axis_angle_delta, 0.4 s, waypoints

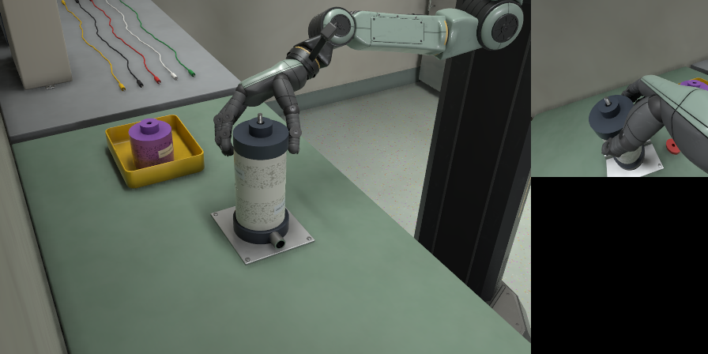R 577 -176 1000, 61 44 -66, 59 -80 0, 97, tips 19 -1 149, 27 115 150, 5 116 150, -17 112 146. Camera 1242 373 1516, -64 -52 -56, -63 78 0

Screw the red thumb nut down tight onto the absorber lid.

position: -3.5 -4.5 -3.5; rotation: -0.62 0.76 0.17 25.9; gripper: 10.2; thumb: 0.0 -0.3 0.0; index: 0.0 0.3 0.0; middle: 0.0 0.1 0.0; ring: 0.0 0.6 0.0
